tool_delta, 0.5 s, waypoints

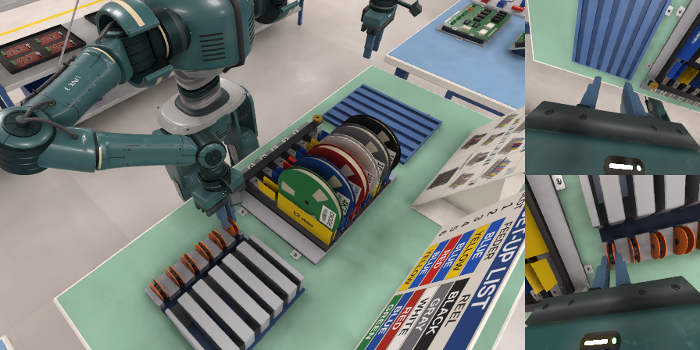R -74 702 466, 15 98 -15, -69 -1 -73, 11. L 320 538 945, 1 100 0, -60 1 -80, 40. Base. Camera 757, 1 76 65, 100 -1 0

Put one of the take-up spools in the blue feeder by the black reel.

R522364363501500500489 L500500500500500500500
